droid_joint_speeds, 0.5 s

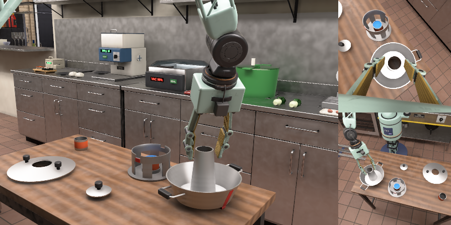R joints 4 35 112 -134 -25 -93, 819 53 158, 26 29 -92, 75 -66 0, 76. Torso joints 160. Camera 15 -427 494, 77 59 -23, 61 -79 1

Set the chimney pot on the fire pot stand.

[0.00, 0.03, 0.01, 0.06, 0.03, -0.07, 0.57, 0.000]
